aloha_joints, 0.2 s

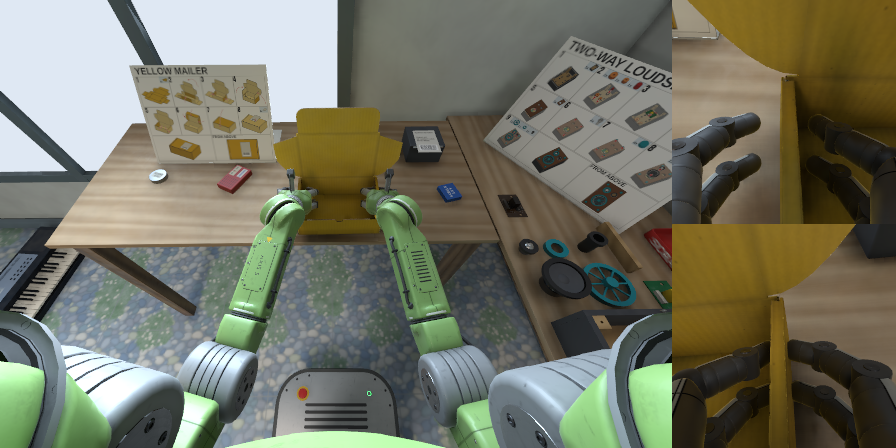R joints -10 -35 83 53 9 -58 120, 631 -121 42, 79 5 -62, 1 -100 -7, 3, tips 18 -11 142, 18 8 142, -18 11 142, -18 -8 142. L joints -13 -33 80 54 4 -61 122, 632 111 40, 78 -1 -62, -1 -100 1, 36, tips 18 26 147, 18 -26 147, -18 -26 147, -18 26 146. Torso joints 610. Base. Head 0 55. Camera 104 -1 646, 57 0 -82, 0 -100 0
[-0.231, -0.569, 1.404, 0.947, 0.070, -1.061, 2.136, 0.28, 0.018, 0.026, 0.147, 0.018, -0.026, 0.147, -0.018, -0.026, 0.147, -0.018, 0.026, 0.146, -0.181, -0.614, 1.453, 0.929, 0.149, -1.014, 2.087, 0.02, 0.018, -0.011, 0.142, 0.018, 0.008, 0.142, -0.018, 0.011, 0.142, -0.018, -0.008, 0.142, 0.610, 0.000, 0.000, 0.000, 0.002, 0.961]

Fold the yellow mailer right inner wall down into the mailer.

[-0.233, -0.570, 1.390, 0.949, 0.051, -1.039, 2.140, 0.28, 0.018, 0.026, 0.147, 0.018, -0.026, 0.147, -0.018, -0.026, 0.146, -0.018, 0.027, 0.146, -0.217, -0.592, 1.431, 0.912, 0.055, -1.017, 2.131, 0.00, 0.018, 0.012, 0.129, 0.018, -0.021, 0.122, -0.018, -0.022, 0.121, -0.018, 0.018, 0.126, 0.610, 0.000, 0.000, 0.000, 0.002, 0.961]
